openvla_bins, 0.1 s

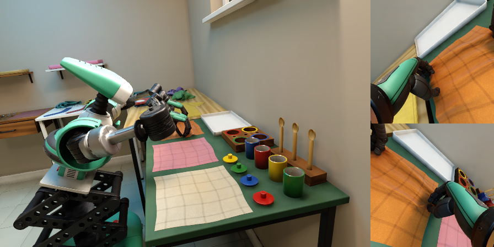R -14 51 1105, 16 93 32, 97 -21 11, 6, tips 15 37 124, 21 58 125, 4 59 125, -12 54 122, -28 56 109. L -37 -18 1291, 14 94 32, -98 18 -11, 44, tips 15 -18 124, 21 -77 125, 3 -78 126, -12 -75 122, -28 -78 109. Base. Camera 1189, -11 -94 -31

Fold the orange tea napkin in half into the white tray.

128 128 128 128 128 128 17 128 128 128 128 128 128 128 128 128 128 128 128 128 128 128 127 130 129 128 128 127 112 128 128 128 128 128 128 128 128 128 128 128 128 128 128 128 128 128 128
